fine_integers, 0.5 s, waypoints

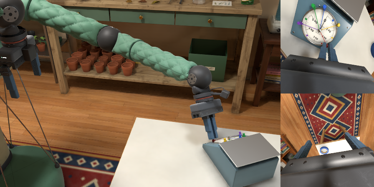R 540 -346 340, 0 0 -100, 0 100 0, 110. L 1078 -151 60, 32 -53 -78, -68 -71 20, 8. Camera 1033 -974 783, -21 80 -56, 97 23 -3
54007,-34596,33986,0,-31395,-25,11000,107824,-15142,6034,24739,-8965,7163,803

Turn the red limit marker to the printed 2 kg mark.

54033,-34599,33986,8,-31399,-21,11000,107740,-15255,6048,25167,-7188,6635,887
